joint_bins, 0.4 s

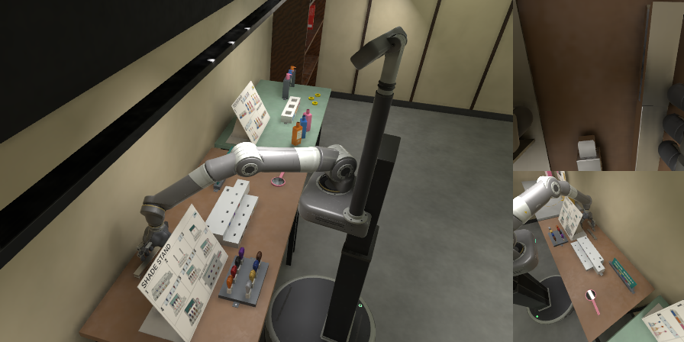R joints -42 72 -11 53 -5 64 13, 646 439 888, 2 1 -100, 100 2 2, 122, tips 0 -74 176, 30 70 178, 0 72 178, -30 72 178. Torso joints 884. Base. Camera -116 1269 2100, 31 -75 -58, -92 -40 3

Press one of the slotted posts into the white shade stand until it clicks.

131 138 127 108 124 139 124 176 128 131 128 128 129 128 128 129 128 128 128 128 128 128 128 128
